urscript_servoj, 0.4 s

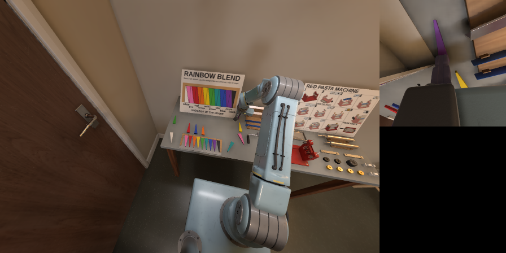R joints 5 57 7 84 -27 31 17, 698 -16 32, 23 -5 -97, -18 -98 0, 0. Torso joints 525. Camera 12 201 724, 58 13 -80, 22 -98 0
servoj([0.0894, 0.9956, 0.1290, 1.4715, -0.4696, 0.5374, 0.2980])
rq_move(255)
set_torso([0.525])

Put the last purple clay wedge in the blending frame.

servoj([0.0891, 1.0129, 0.1217, 1.4789, -0.4653, 0.5072, 0.3102])
